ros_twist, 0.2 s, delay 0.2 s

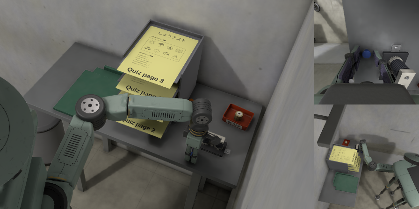R 679 357 823, 1 0 -100, 43 90 0, 36. Base. Camera 461 -417 1982, 6 66 -75, 100 -3 5

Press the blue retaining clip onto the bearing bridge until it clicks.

twist: {linear: {x: 0.000, y: 0.000, z: 0.000}, angular: {x: 0.00, y: 0.00, z: 0.00}}
gripper: {position: 0.000}
cmd_vel: {linear: {x: 0.000, y: 0.000}, angular: {z: 0.00}}
